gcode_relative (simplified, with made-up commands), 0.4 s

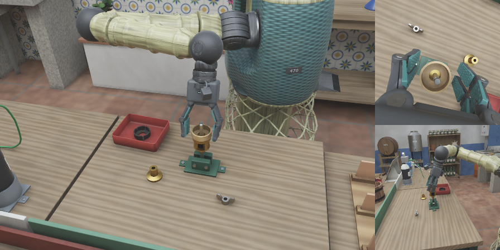R 598 -386 148, 35 -11 -93, -29 -96 0, 74. Camera 1334 -431 754, -79 1 -62, 5 100 -4

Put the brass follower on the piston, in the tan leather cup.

G91 G1 X0.6 Y-3.8 Z38.0 A0.0 B0.0 C-0.3 S74.1
